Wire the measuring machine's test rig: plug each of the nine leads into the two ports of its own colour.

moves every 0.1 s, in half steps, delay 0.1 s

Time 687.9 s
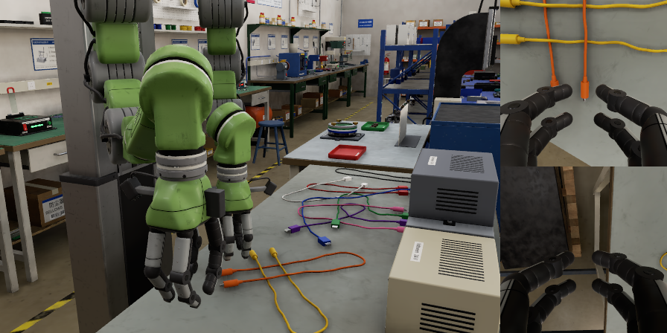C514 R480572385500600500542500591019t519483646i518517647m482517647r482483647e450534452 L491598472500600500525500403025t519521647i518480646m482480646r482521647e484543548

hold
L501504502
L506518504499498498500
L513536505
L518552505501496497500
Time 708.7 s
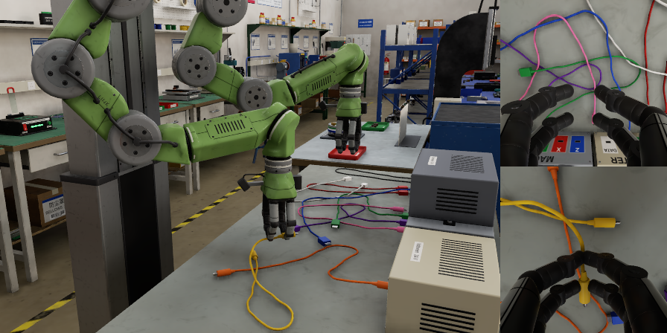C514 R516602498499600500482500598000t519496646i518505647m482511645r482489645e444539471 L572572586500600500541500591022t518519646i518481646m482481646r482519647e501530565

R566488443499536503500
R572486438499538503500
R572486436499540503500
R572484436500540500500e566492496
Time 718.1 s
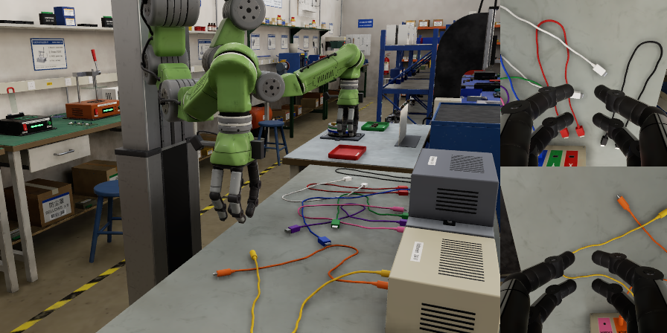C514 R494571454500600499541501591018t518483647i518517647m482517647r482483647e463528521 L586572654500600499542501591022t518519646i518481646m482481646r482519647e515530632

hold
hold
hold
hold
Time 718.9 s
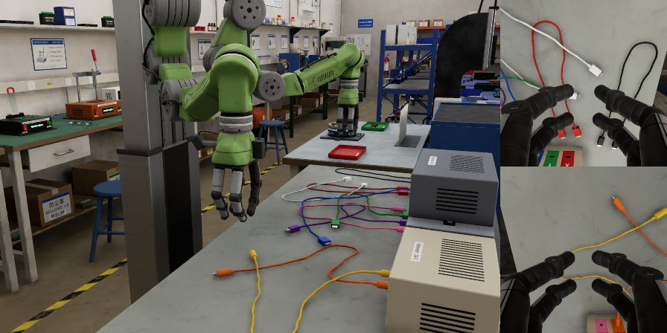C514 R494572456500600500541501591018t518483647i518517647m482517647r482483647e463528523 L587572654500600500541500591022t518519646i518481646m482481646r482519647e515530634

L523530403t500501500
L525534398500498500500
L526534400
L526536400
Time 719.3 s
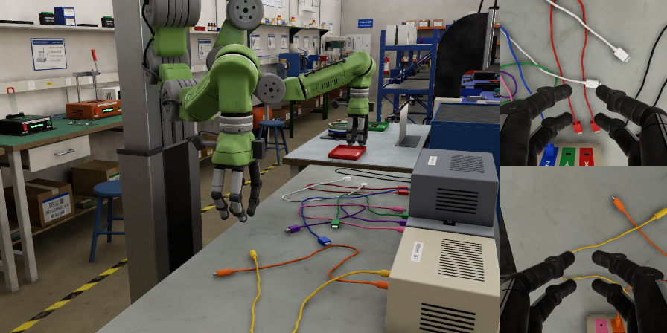C514 R494572455500600500542500591018t518483647i518517647m482517647r482483647e463528523 L592579635500600501541500591025t518520647i518479646m482480646r482521647e517532630

L525536398
L525534398
L526534400497498499500
L527534397
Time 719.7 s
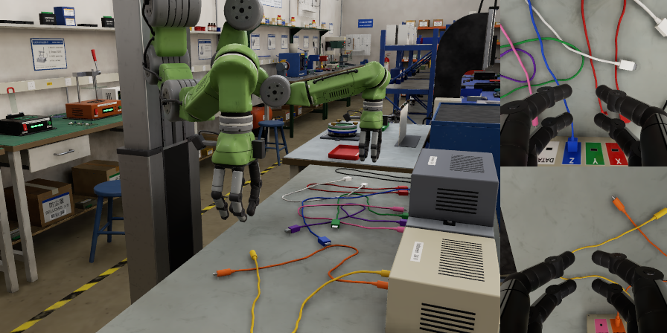C514 R494572456500600500541501591018t518483647i518517647m482517647r482483647e463528524 L597587614499600501541500591025t518521647i518479646m482480646r482521647e522533625

L527534397
L525534398
L525532402
L522526419498498496500
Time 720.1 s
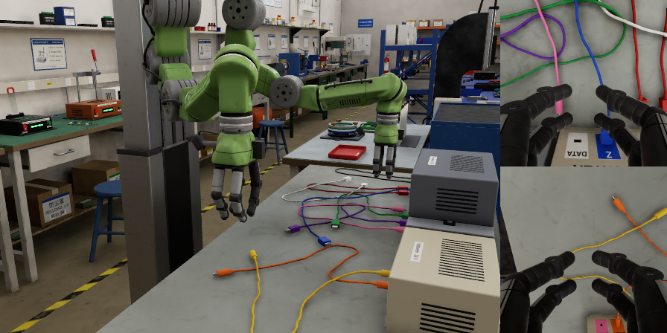C514 R494572455500600500541500591018t518483647i518517647m482517647r482483647e463528524 L603593596499600501540500592025t518521647i518479646m482480646r482521647e531533618

L515518442
L508510470
L502502490
hold
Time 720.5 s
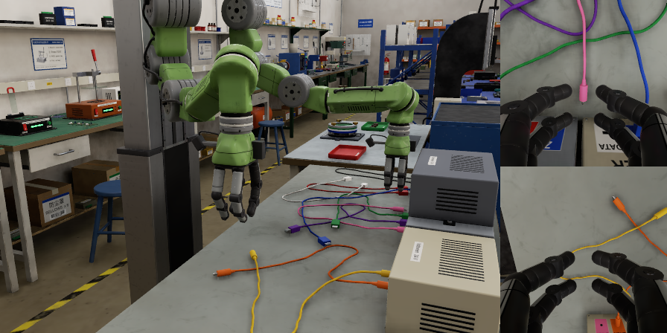C514 R494572455500600500541500591018t518483647i518517647m482517647r482483647e463528524 L607599580500600501539500592025t518521647i518479646m482480646r482521647e536532611

hold
L499498503
hold
L501498502
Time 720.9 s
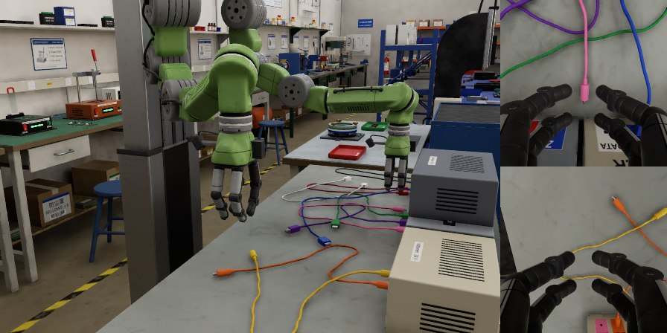C514 R494572455500600500542500591018t518483647i518517647m482517647r482483647e463528524 L607599580500600500539500592025t518521647i518479646m482480646r482521647e536532611

L502498504
hold
hold
hold
L492518506
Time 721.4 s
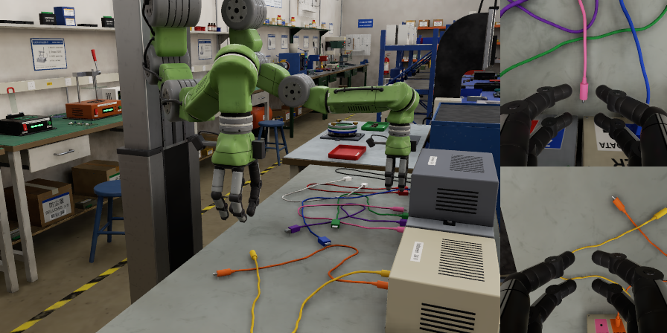C514 R494572455500600500542500591018t518483647i518517647m482517647r482483647e463528524 L607599580500600500539500592025t518521647i518479646m482480646r482521647e536532611

L487538510501502502500
L484556514
L488558512501502502500
L489554510
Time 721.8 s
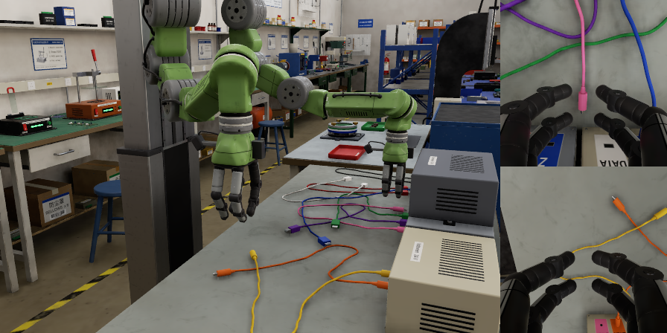C514 R494572455500600500542500591018t518483647i518517647m482517647r482483647e463528524 L606604581499600500540500592025t518521647i518479646m482480646r482521647e536534612

L494542505
L496534502
L498526501
L498516501
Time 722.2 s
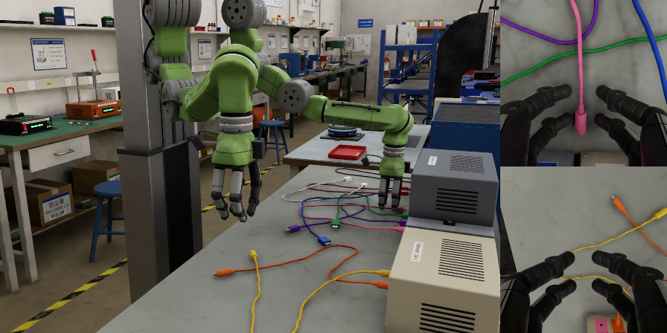C514 R494572455500600500541500591018t518483647i518517647m482517647r482483647e463528524 L604615582498600501540500591025t518521647i518479646m482480646r482521647e536536612

hold
Lm500499501
Li500500501
Lt500498500i500502501m500501501r500499501
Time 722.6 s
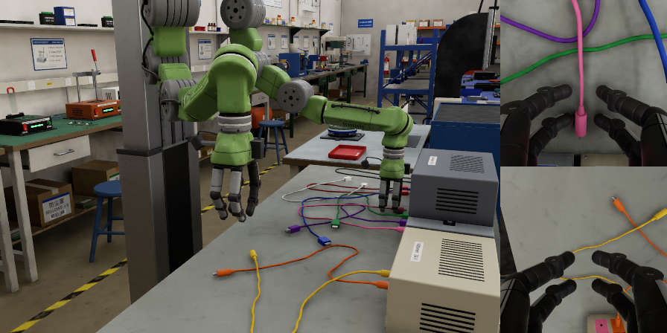C514 R494572455500600500541500591018t518483647i518517647m482517647r482483647e463528523 L605616582500600501540500591025t518521646i518479646m482480646r482520646e536536612

Lt500496501i500504501m500503501r500496501
Lt500495500i500504500m500504500
L495512504t500495500i500505500m500504500r500495500
Lt500494500i500505500m500505500r500495500
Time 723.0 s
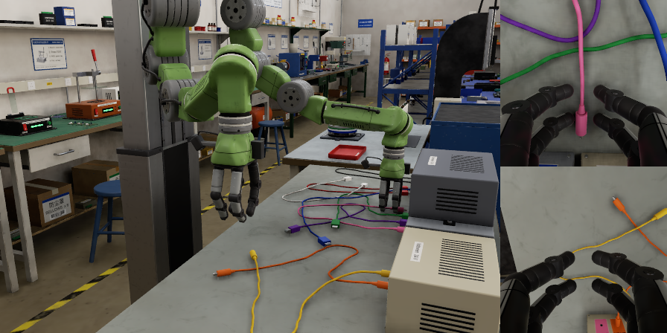C514 R494572455500600500542500591018t518483647i518517647m482517647r482483647e463528523 L605616582500600500540500591020t518518647i518482647m482482647r482519647e536536612

Lt500495500i500505500m500504500r500495500
Lt500495500i500505500m500504500
Lt500495500i500505500m500504500r500495500
Lt500495500i500505500m500504500
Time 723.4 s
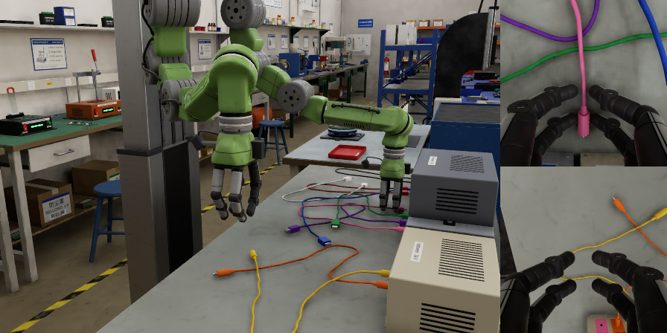C514 R494572455500600500542500591018t518483647i518517647m482517647r482483647e463528523 L605616582500600501540500591009t518512647i518487646m482486646r482515646e536536612

Lt500495500i500505500m500499500r500501500
Lt500495500i500505500r500501500
Lt500495500i500505500
Lt500494500i500506500
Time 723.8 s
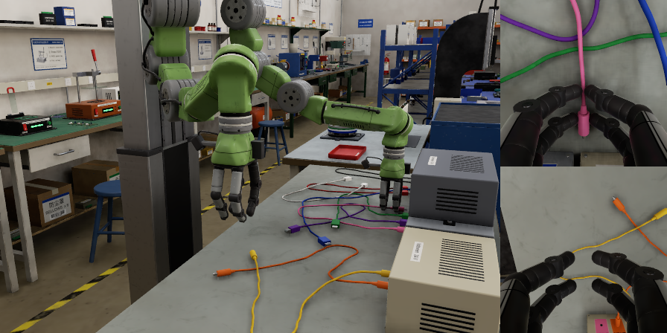C514 R494572455500600500542500591018t518483647i518517647m482517647r482483647e463528523 L605616582500600501540500591001t518508647i518491647m482486647r482515647e536536612

Lt500493499
Lt500492496i500510495m500507497r500492497
Lt500480488i500528484m500525488r500474488
Lt500469480i500541470m500538476r500461476
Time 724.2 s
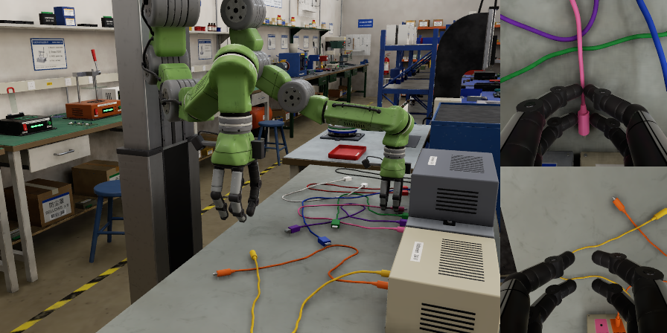C514 R494572455500600500541500591018t518483647i518517647m482517647r482483647e463528523 L605615582499600501541500591000t518507648i518491648m482487646r482514646e537536612

Lt500466477i500545466m500541472r500459472
hold
hold
L493508503t500468478
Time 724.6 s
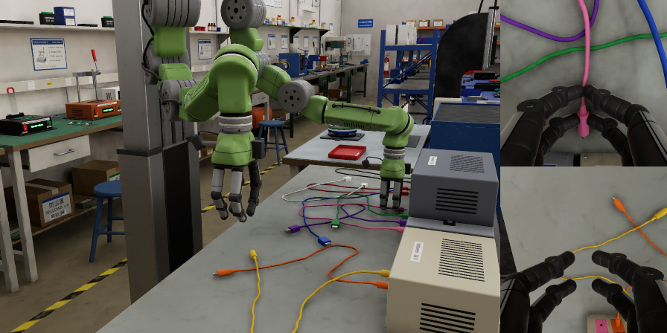C514 R494572455500600500541500591018t518483647i518517647m482517647r482483647e463528523 L605616582499600501541500591000t518505647i518494646m482489645r482511645e536536612

L493494503
L495474503
L496450502497500499500
L498436501
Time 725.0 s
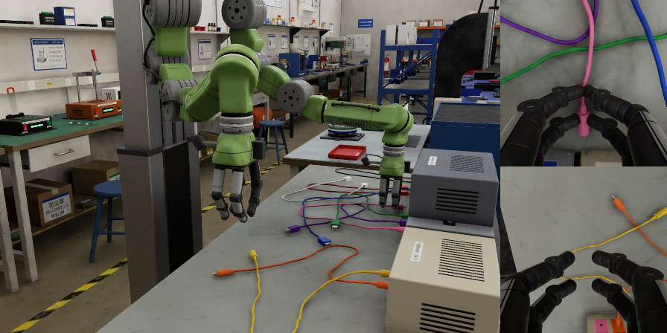C514 R494572455500600500542500591018t518483647i518517647m482517647r482483647e463528523 L604614582499600501541500591000t518505647i518494646m482490645r482511645e535536612

L497444504499500498500
L499458503
L498480501i500541468
L500492500
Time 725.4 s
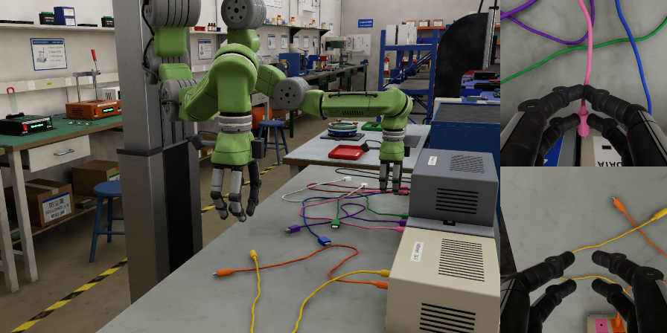C514 R494572455500600500542500591018t518483647i518517647m482517647r482483647e463528524 L604602582500600500540500591000t518504646i518495646m482490645r482511645e533534613

hold
hold
hold
L476482496500508500500e481508502
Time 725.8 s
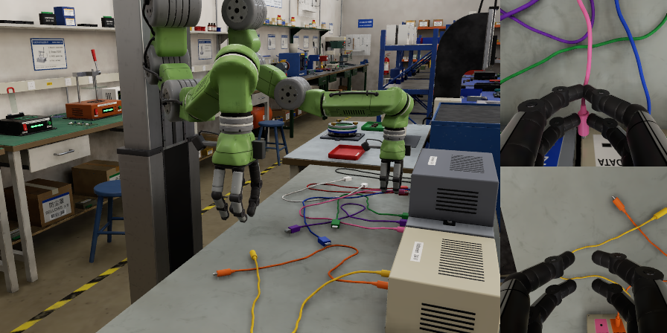C514 R494572455500600500541500591018t518483647i518517647m482517647r482483647e463528524 L604602582500600500541500591000t518504646i518494646m482490645r482511645e533534613

L450462488500514500500
L429446480500520500500
L418440476500524500500
L415438474501526502500
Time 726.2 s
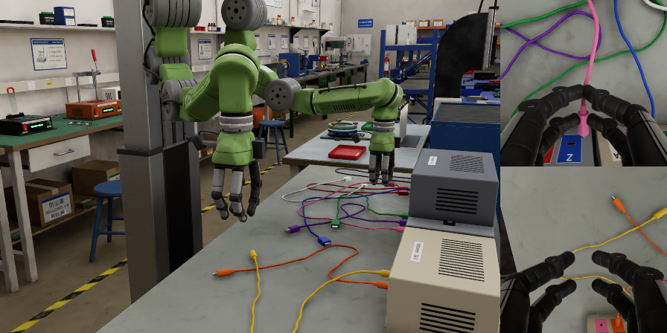C514 R494572455500600500542500591018t518483647i518517647m482517647r482483647e463528524 L594594579501600500550500587000t518504646i518494646m482490645r482511645e526535614

L414440472501526502500
L414448463499530503500
L414460452499534503500
L416470442501536502500
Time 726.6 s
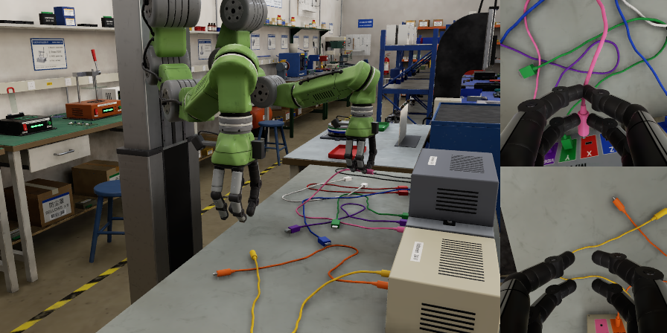C514 R494572455500600500542500591018t518483647i518517647m482517647r482483647e463528523 L577583572501600500566500575000t518504646i518494646m482490645r482511645e515533617

L419478434501538502500
L420482433499538503500
L419484434499538503500
L419484434499538503500
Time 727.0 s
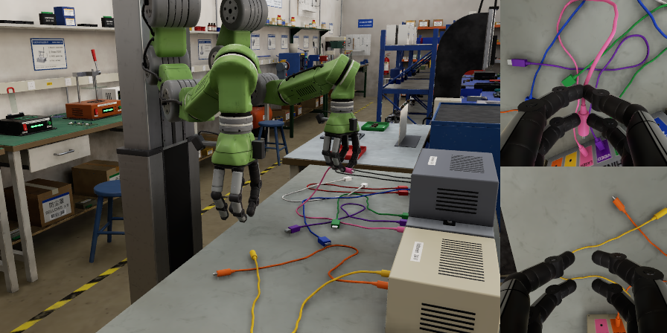C514 R494572455500600500541500591018t518483647i518517647m482517647r482483647e463528523 L560578559501600500584499555000t518504646i518494646m482490645r482511645e510531616

L419484436501538502500
L417484440501538502500
L410486445499538503500e486498480
L404488454498536501500e482500489
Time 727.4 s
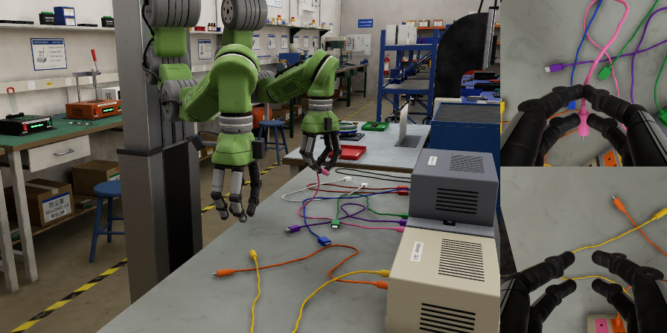C514 R494572455500600500542500591018t518483647i518517647m482517647r482483647e463528523 L543575545501600501595499530000t518504646i518494646m482490645r482511645e507529612

L399490463498534501500e479500492
L395492469498534501500e480496494
L395494474499534503500e479498492
L395492474499532503500e481496487
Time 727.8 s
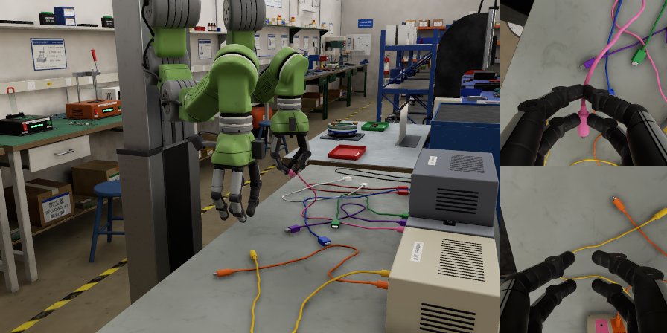C514 R494572455500600500542500591018t518483647i518517647m482517647r482483647e463528523 L523573537501600500600499506000t518504646i518494646m482490645r482511645e503529610

L397496473501532502500e479498483
L401514478501530502500
L411538484499526503500
L439570497498516501500
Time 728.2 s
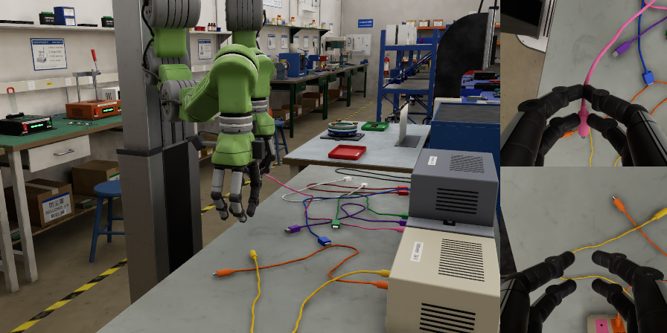C514 R494572455500600500542500591018t518483647i518517647m482517647r482483647e463528523 L502575531501600501599500484000t518504646i518494646m482490645r482511645e499528607

L466590507
L484584514498502501500
L493566512
L497536508
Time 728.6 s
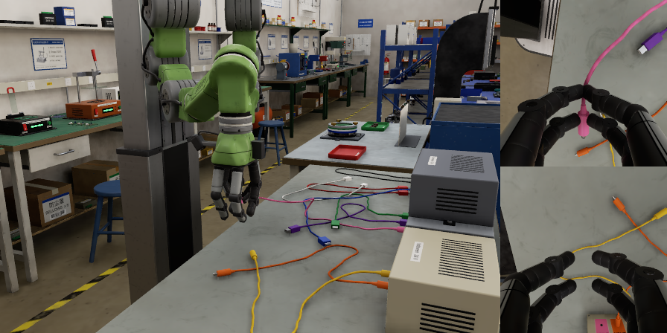C514 R494572455500600500542500591018t518483647i518517647m482517647r482483647e463528523 L495591532501600500598500478000t518504646i518494646m482490645r482511645e497536608

hold
L499500503
hold
hold
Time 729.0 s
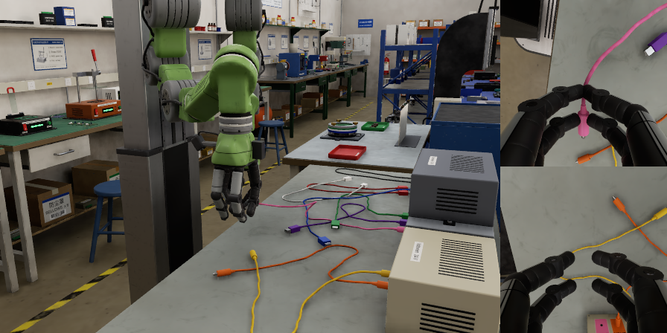C514 R494572455500600500542500591018t518483647i518517647m482517647r482483647e463528523 L495594532500600500598500478000t518504646i518494646m482490645r482511645e497537609

hold
L499522503
L498544501
L498562501
L500564500
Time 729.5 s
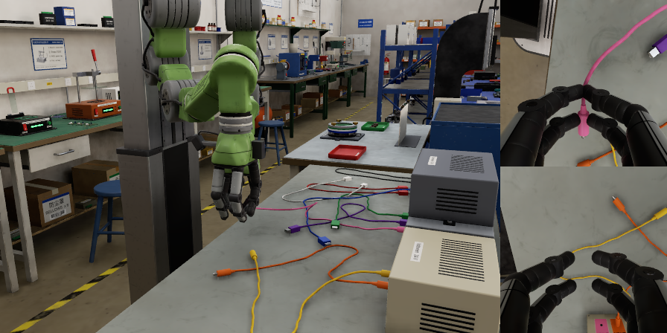C514 R494572455500600500542500591018t518483647i518517647m482517647r482483647e463528523 L494599533500600500598500478000t518504646i518494646m482490645r482511645e497539610

L499562503
L499552503
L499540503
L499528503
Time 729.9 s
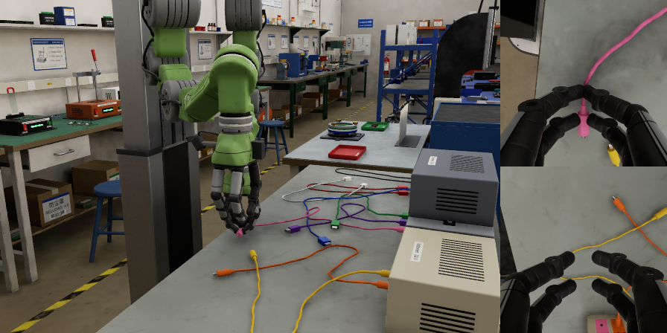C514 R494572455500600500542500591018t518483647i518517647m482517647r482483647e463528523 L494612532500600500598500478000t518504646i518494646m482490645r482511645e497542609

L499514503
hold
hold
hold
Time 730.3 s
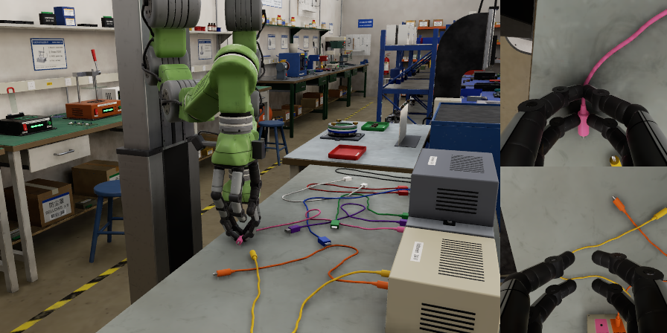C514 R494572455500600500542500591018t518483647i518517647m482517647r482483647e463528523 L494616532500600500598500478000t518504646i518494646m482490645r482511645e497543609

L499500503
Lt500473482i500537472m500536477r500464476
L499498503t500492492i500517488m500517490r500482490
Lt500514499i500490499m500494500r500506500
Lt500521500i500479500m500484501r500515501
L499498503t500523502i500475503m500482502r500517502
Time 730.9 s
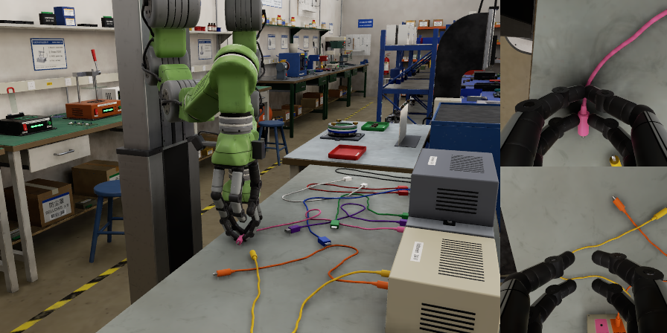C514 R494572455500600500542500591018t518483647i518517647m482517647r482483647e463528523 L494616532500600500598500478000t518509644i518494644m482487645r482513645e497543609

Lt500513501i500483502m500486502
Lt500504501i500494501m500495501r500505501
hold
L499488503m500501500
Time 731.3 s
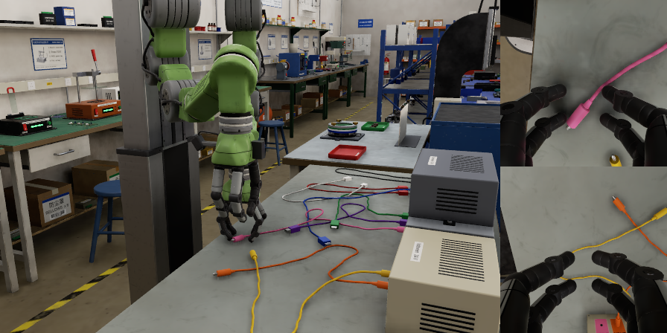C514 R494572455500600500542500591018t518483647i518517647m482517647r482483647e463528523 L494615532500600500598500478038t518527647i518473647m482472647r482528647e497543609

L499470503m500501500r500499500
L499450498500498500500
L498438492500496500500
L496436486500496500500
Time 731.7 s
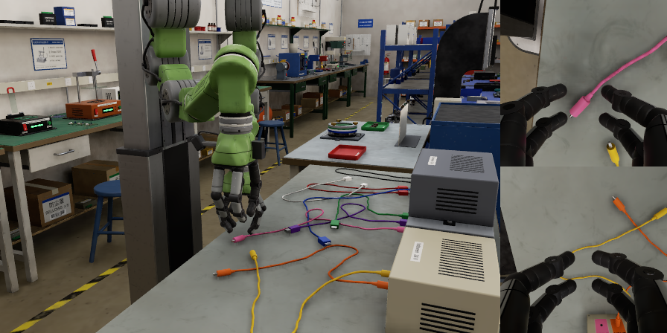C514 R494572455500600500542500591018t518483647i518517647m482517647r482483647e463528523 L494608532500600499598500479037t518527647i518474647m482473647r482527647e497542609

L494446487500496500500
L497464493
L499484498
hold
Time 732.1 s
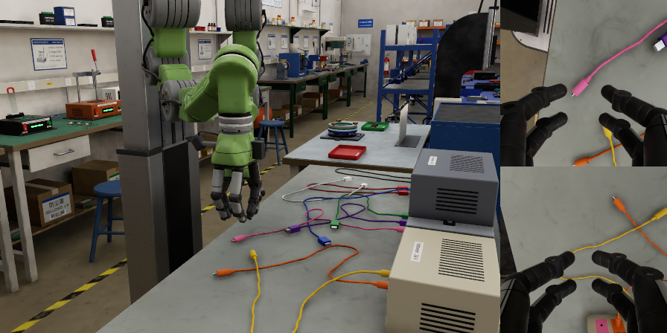C514 R494572455500600500542500591018t518483647i518517647m482517647r482483647e463528523 L494599529500600499598499481037t518527647i518474647m482473647r482527647e496538607

hold
L521498517500488500500t500498500i500501500m500501500r500498500
L545498534500478500500t500492498i500510498m500510498r500489497
L568500550500468500500t500497500i500502500m500502500r500497500
